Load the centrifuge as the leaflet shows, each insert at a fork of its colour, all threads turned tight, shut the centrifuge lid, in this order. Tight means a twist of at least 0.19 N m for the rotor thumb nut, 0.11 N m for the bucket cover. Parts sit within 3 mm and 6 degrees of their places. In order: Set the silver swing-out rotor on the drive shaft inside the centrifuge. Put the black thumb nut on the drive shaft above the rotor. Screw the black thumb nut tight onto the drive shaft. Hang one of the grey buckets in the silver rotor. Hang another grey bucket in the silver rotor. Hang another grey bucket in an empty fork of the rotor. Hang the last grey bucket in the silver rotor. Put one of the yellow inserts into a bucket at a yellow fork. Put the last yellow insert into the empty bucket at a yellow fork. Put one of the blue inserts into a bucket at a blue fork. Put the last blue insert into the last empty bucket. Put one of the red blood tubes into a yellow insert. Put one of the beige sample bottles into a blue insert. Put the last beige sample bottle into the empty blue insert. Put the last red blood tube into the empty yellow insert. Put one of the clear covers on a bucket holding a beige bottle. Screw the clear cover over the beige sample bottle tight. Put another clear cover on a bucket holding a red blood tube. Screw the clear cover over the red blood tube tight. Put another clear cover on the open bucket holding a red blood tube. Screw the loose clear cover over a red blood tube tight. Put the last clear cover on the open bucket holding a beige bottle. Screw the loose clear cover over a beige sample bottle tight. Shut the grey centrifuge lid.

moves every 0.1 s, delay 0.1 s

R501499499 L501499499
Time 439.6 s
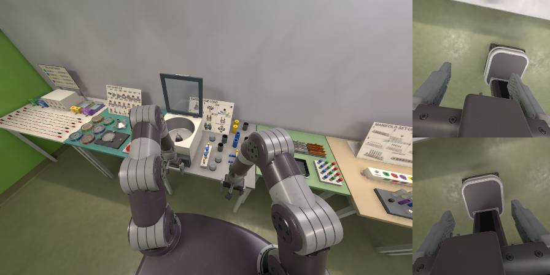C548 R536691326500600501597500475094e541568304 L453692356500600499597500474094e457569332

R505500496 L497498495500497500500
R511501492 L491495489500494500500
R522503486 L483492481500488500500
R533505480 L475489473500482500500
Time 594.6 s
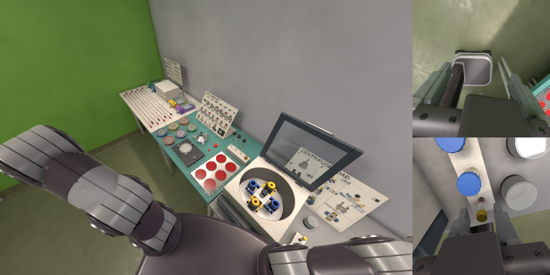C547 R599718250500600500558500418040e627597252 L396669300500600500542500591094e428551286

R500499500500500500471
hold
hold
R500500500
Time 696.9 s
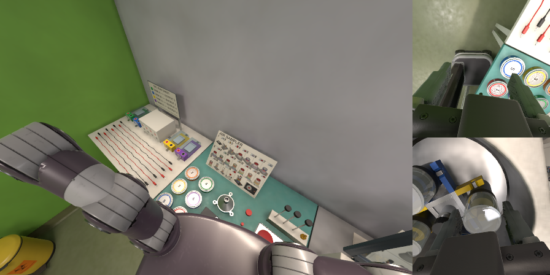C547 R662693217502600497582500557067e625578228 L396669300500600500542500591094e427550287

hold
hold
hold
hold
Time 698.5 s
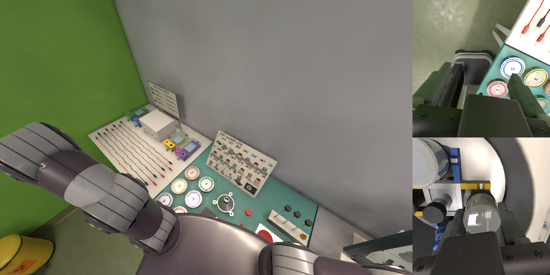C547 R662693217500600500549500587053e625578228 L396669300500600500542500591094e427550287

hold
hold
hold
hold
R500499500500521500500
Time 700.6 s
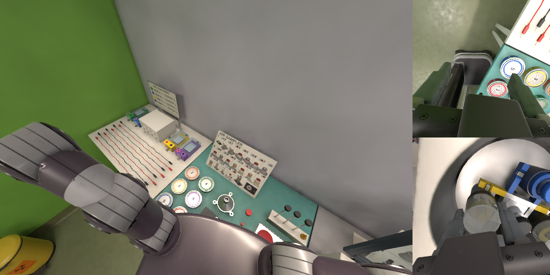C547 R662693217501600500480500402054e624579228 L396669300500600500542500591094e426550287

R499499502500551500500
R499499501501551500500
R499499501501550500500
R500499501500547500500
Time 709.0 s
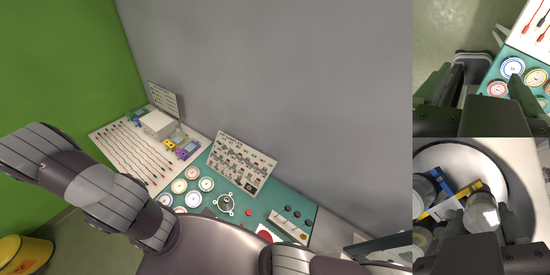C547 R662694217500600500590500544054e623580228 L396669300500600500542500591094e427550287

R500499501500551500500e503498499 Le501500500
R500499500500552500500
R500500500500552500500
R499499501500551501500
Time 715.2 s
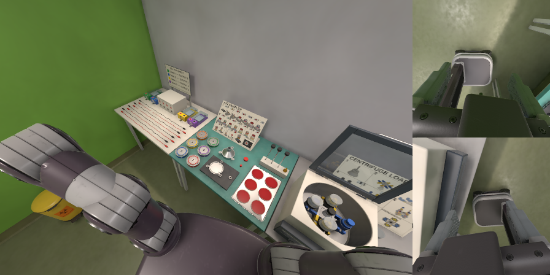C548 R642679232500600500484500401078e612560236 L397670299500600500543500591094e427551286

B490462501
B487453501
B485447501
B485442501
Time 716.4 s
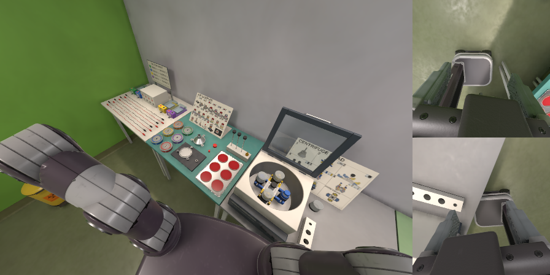C547 R641680232500600501484500401078e607560239 L396669300500600500542500591094e423551289

B491466500
B494474500
B496484500
hold
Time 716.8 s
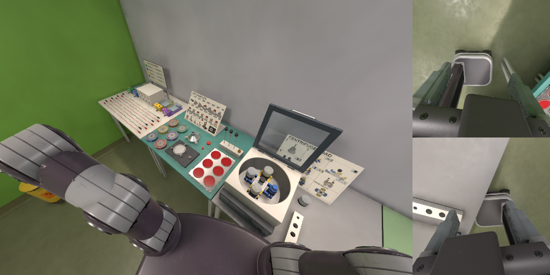C547 R641679233500600501484501401078e609560238 L396669300500600500542500591094e425551288

hold
hold
hold
hold
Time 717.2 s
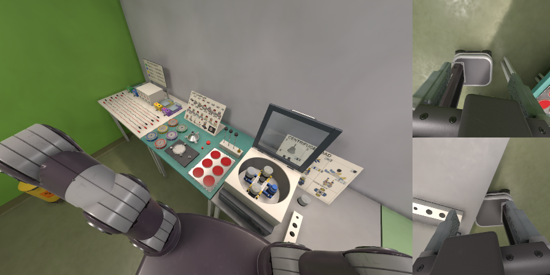C547 R642679232500600500484500401078e611560237 L397670300500600500542500591094e427551287

hold
B501497500
B504489500
B509479500
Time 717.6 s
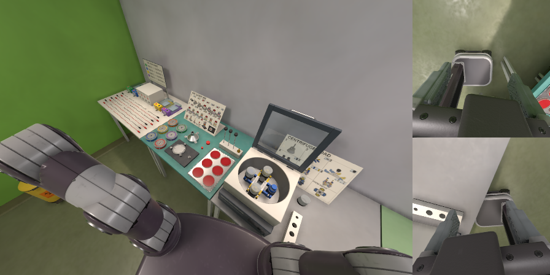C547 R642679232500600500484500401078e611560237 L396669300500600500542500591094e427551287

B514469500
B517460500
B520452500
B522446500
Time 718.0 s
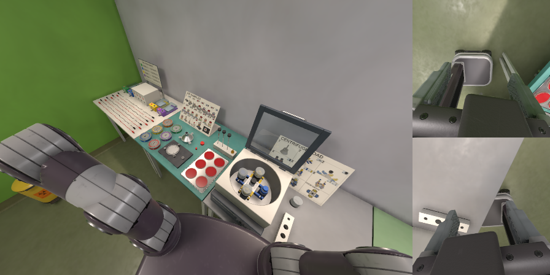C547 R643679232500600500485500401078e609561237 L397670300500600500542500591094e425551286

B524442500
B525440500
B526440501
B525442501
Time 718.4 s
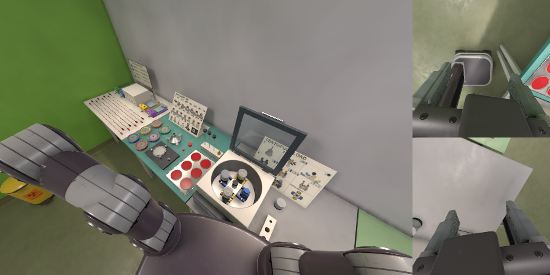C547 R642679232500600500484500401078e607560237 L396670300500600500542500591094e423551286

B523445500
B521450500
B518457500
B514465500
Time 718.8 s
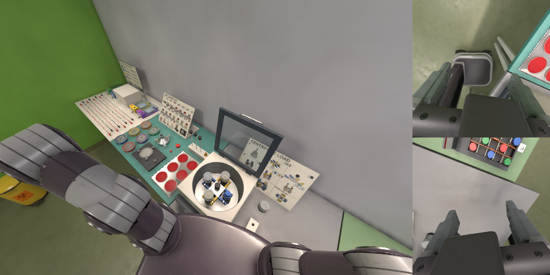C547 R641680232500600500485500401078e607560237 L396669300499600500542500591094e423551286

B510475500
B506485500
hold
hold
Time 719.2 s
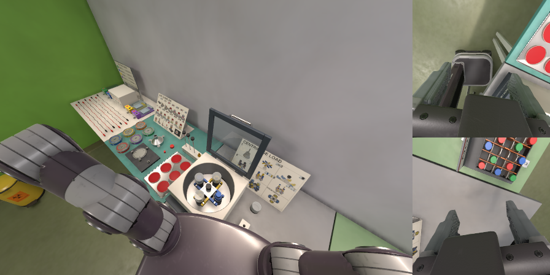C547 R641680232500600500485500401078e609560237 L395669300500600500542500591094e425552287

hold
hold
hold
hold
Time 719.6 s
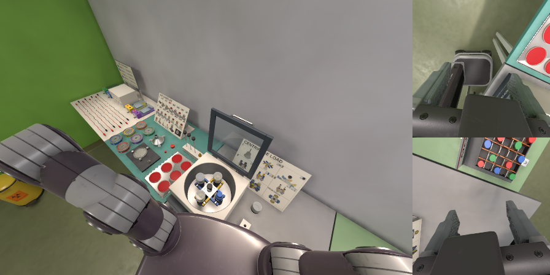C547 R642679232500600500484500401078e612560237 L397670300500600500542500591094e428551287

hold
hold
hold
R495502506500495500500
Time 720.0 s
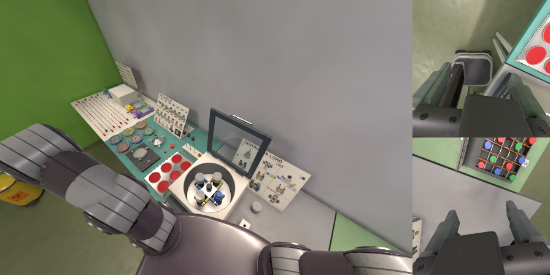C547 R642679232500600500484500401078e611560237 L396669300500600500542500591094e427551287

R490506514500489500500
R482510525500482500500
R476513533500476500500
R472515539500471500500
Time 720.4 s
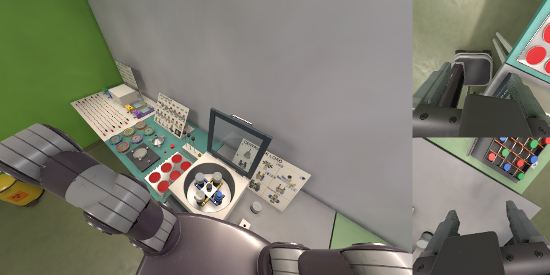C547 R636683240500600500505500400078e611561241 L396669300500600500542500591094e427551287

R470516541500469500500
R468517542501468500500
R468518542501468500500
R469517541500468500500
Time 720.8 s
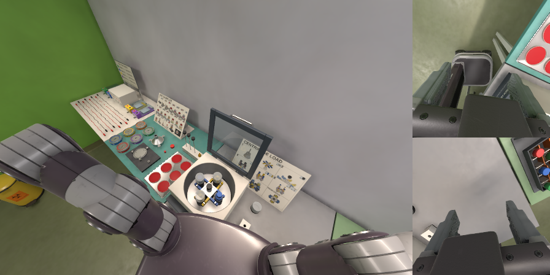C547 R623691258500600500550500413078e612564254 L396669300500600500542500591094e427551287

R470516541500468500500
R470517542501468500500
R470517542501468500500
R470517541501469500500
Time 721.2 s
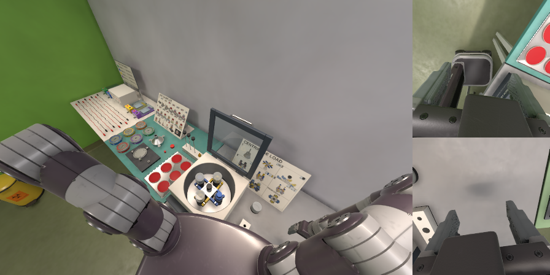C547 R609698276500600500585500447078e609571273 L396669300500600500542500591094e427551287

R470518541501469501500
R471518541501468501500
R471519540501468501500
R471520540501468500500
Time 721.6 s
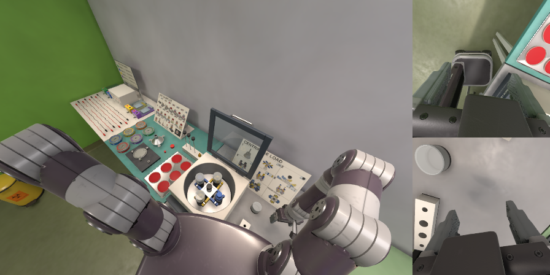C547 R596706294500600499600500492078e599579294 L396670299500600500542500591094e427551286

R471521540501468500500
R473521538501470501500
R477521533501474501500
R485519523501481500500
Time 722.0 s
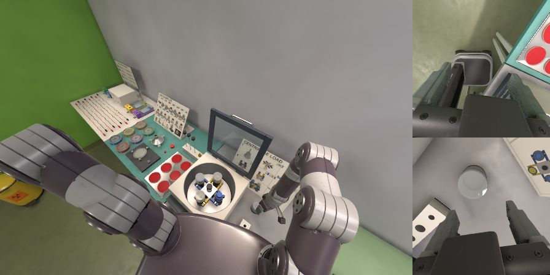C548 R584716311500600499593500537078e585588309 L397670299500600500542500591094e427551286

R492515513501489500500
R497509505
hold
hold
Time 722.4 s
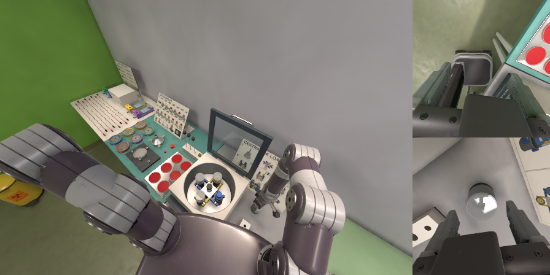C548 R580721316500600500586500550078e579595313 L397670299500600500542500591094e427551286

R501499500
R501500500
R501504500
R500508500
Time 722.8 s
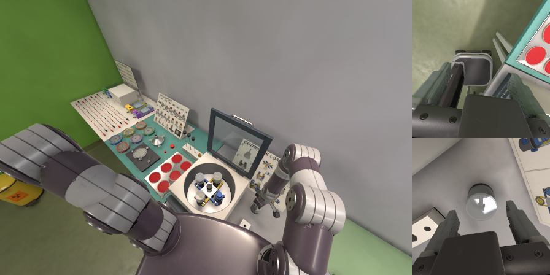C548 R580722317500600500587500550078e579595314 L397670299500600500542500591094e427551286

R500513500
R500515501
R500513500
R501509499
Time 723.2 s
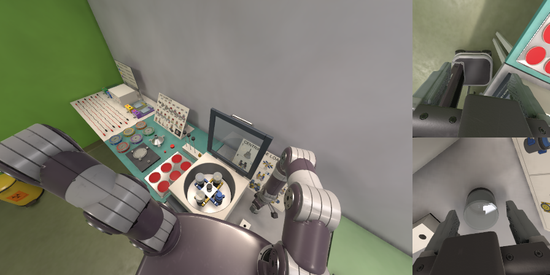C548 R580728317500600500587500550078e579600315 L397670299500600500542500591094e427551286

R501504499
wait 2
R500500499500500500472
hold
R500499499
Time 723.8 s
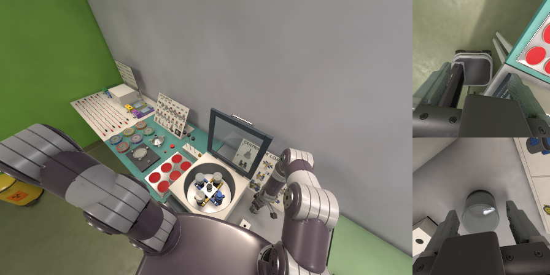C548 R580730317500600500587500550078e579603315 L397670299500600500542500591094e427551286

hold
hold
hold
hold
R501500499500500501496
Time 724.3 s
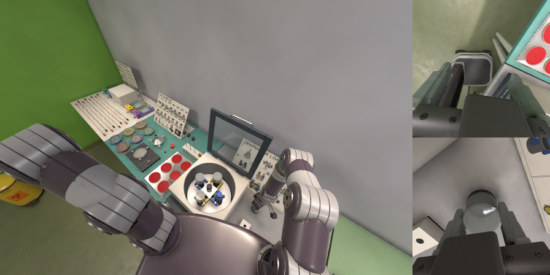C548 R580729317500600500587500550054e579603315 L397670299500600500542500591094e427551286

hold
hold
hold
R500492499
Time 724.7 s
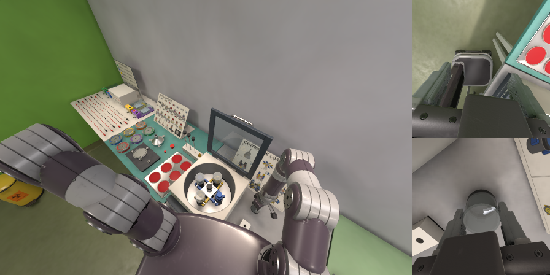C548 R580729317499600500586501550054e580603315 L397670299500600500542500591094e427551286

R499483499500498500500
R496472498501490500500
R491463496500481500500
R487459494500473500500e485461494 Le501500500
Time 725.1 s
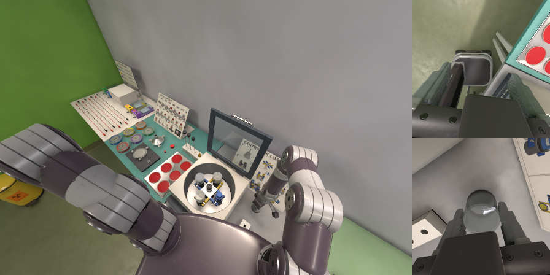C548 R579722317500600501583500556054e578596313 L396670299500600500542500591094e427551286

R484460493500467500500
R483461494500464500500
R482462493499464500500
R483462492499464500500e479465474 Le500499500
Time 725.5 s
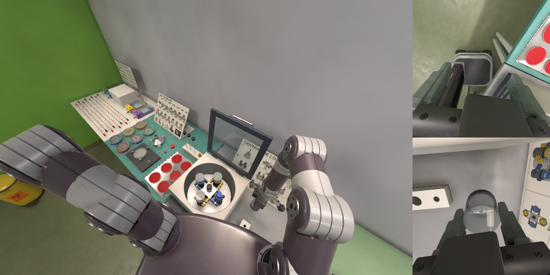C548 R572705315500600501549499587054e571579309 L397670299500600500542500591094e427552286

R483462492500464500500e480465470
R483463492500464501500e482467472
R481465494499464501500e483471474
R479469497499463500500
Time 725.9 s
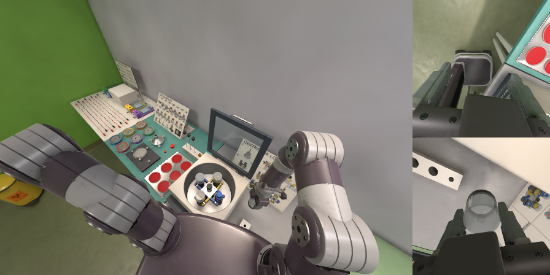C547 R565688312500600501497499600054e563563297 L397669300500600500542500591094e428551286

R476473500500463500500
R472478502500464501500
R469484505499464501500
R466491508499464501500
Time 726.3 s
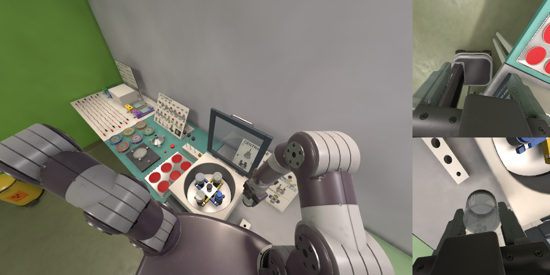C547 R556677311501600501451500587054e554554288 L397670300500600500542500591094e427551286

R463497511500464501500
R461501513500464501500
R460504513500464501500
R461505513500466501500
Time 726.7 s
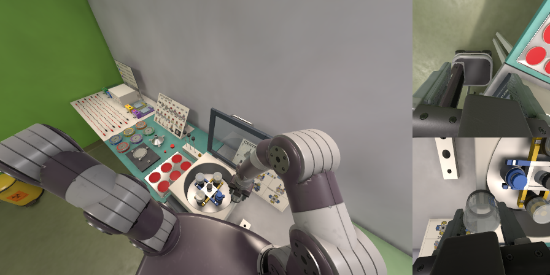C547 R538674316501600500410501543054e545554288 L397670300500600500542500591094e428551286

R465506511500470502500
R476508508500479502500
R486510505500487501500
R494507502501494501500
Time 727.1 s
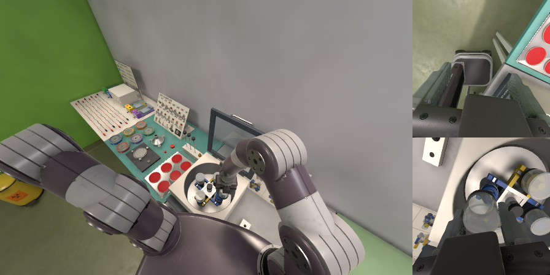C548 R524677320500600500400500502054e536558291 L397670299500600500542500591094e428551286

hold
R501499499500500500500
R501499499
hold
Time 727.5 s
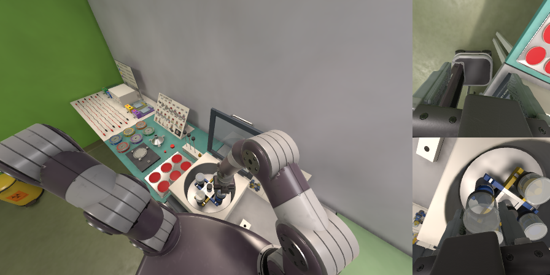C548 R522679321500600500400500496054e535560293 L397669299500600500542500591094e428551286

hold
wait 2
R502500499
hold
hold
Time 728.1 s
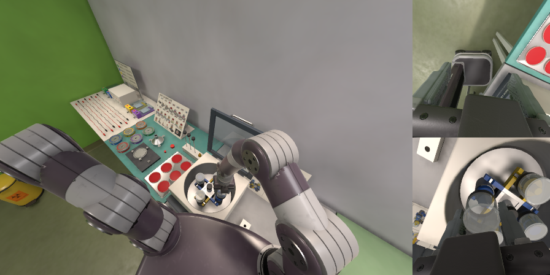C548 R522679321500600500400500496054e535560293 L397670299500600500542500591094e428551286

R501499499
hold
R501502499
R500507499
R498512500
R496516502
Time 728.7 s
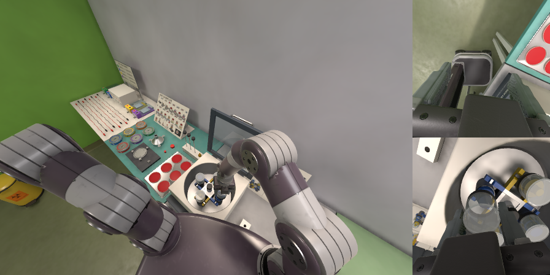C547 R522681321500600500400500497054e534561294 L397669299500600500542500591094e428551286

R497517502
R498515501
R499513500
R500512499
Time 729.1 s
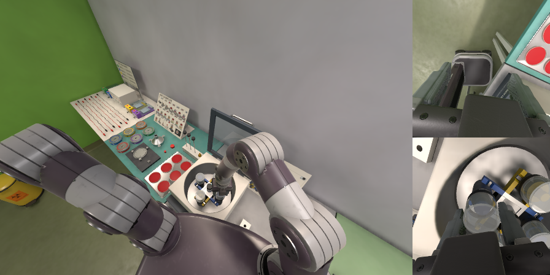C548 R520688322500600500400500496054e532567297 L397670299500600500542500591094e428551286

R501511499
R501510499
R501506499
R501502499
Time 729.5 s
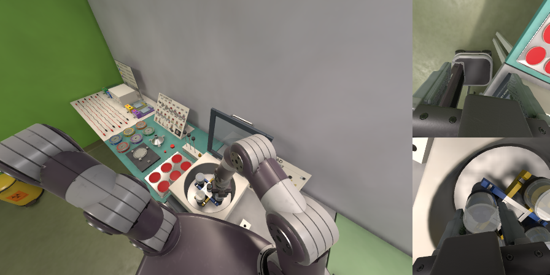C548 R520693322500600500400500496054e530571300 L397669299500600500542500591094e428551286

hold
hold
hold
R501501500500522500500
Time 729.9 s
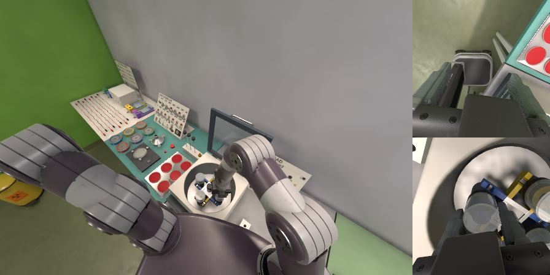C547 R520694322500600500400500497054e530571300 L397670299500600500542500591094e428551286

R501501500500544500500
R501501500500552500500
R501501500500554500500
R501501500500554500500
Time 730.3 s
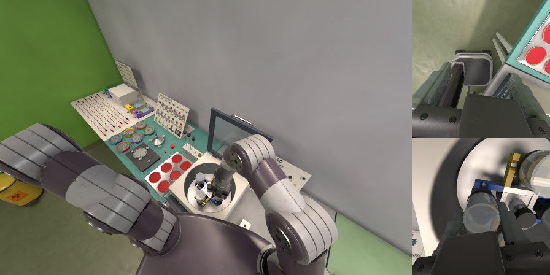C547 R520694322500600500412500547054e531571300 L397670300500600500542500591094e428551286

R501501500500554499500
R501500500500555499500
R501500500500555500500
R501500500500554500500
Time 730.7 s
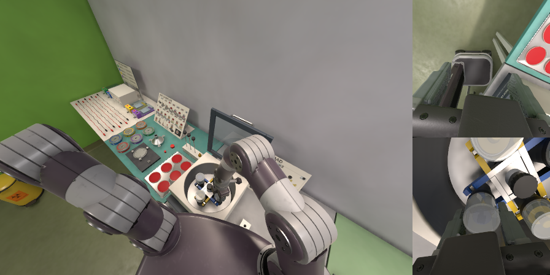C547 R520694322500600500474500597054e530571300 L397670299500600500542500591094e428551286

R501500500500554500500
R501500499500554499500
R501500499500554499500
R501501500500553500500
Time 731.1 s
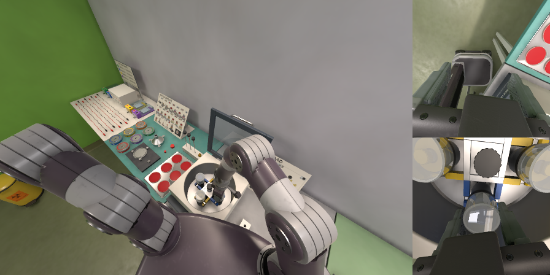C547 R520694322500600500553500585054e530572300 L397669299500600500542500591094e428551286

R501501500500553500500
R501500500501554500500
R502500500501554500500
R502501500500554500500
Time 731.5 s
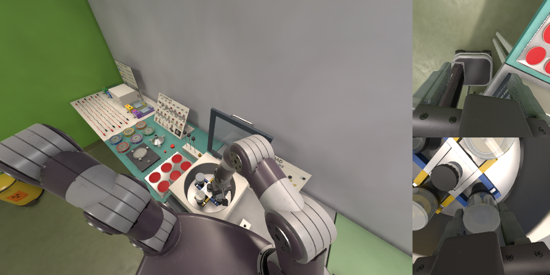C547 R520694322500600500598500519054e530572301 L397670299500600500542500591094e428551286

R501501500500554500500
R501500499500553500500
R501500499500553500500
R502501500500554500500
